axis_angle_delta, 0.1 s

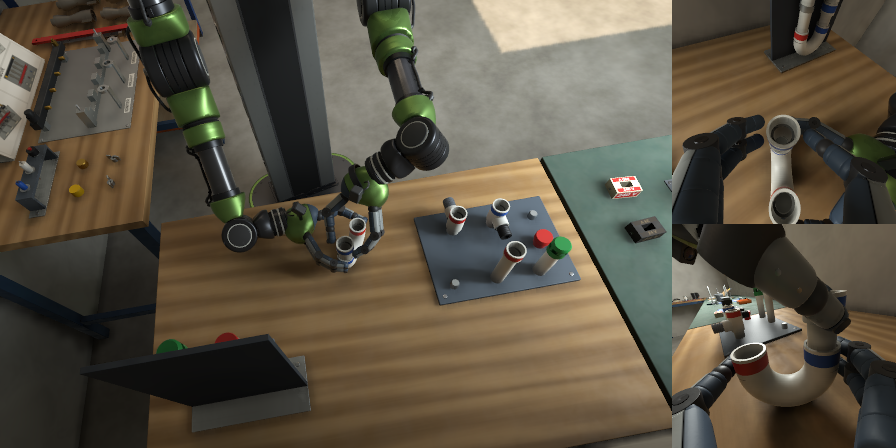R 518 -30 51, 69 71 -11, 72 -70 -1, 97, tips 0 -56 145, 12 59 146, -12 58 147. L 544 -51 106, 45 -57 -69, -77 -64 2, 42, tips 0 30 145, 12 -29 147, -12 -29 146. Base. Camera 890 -160 810, -48 13 -87, 38 92 -7

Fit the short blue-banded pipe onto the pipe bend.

right position: 0.0 0.0 -0.1; rotation: -0.35 0.92 -0.16 0.1; gripper: 8.2; thumb: 0.0 4.2 -0.5; index: 0.0 -3.7 -0.2; middle: 0.0 -3.5 -0.2
left position: 0.1 -0.1 0.4; rotation: 0.49 0.82 0.28 3.6; gripper: 6.6; thumb: 0.0 1.2 0.0; index: 0.0 -1.2 0.0; middle: 0.0 -1.1 0.0
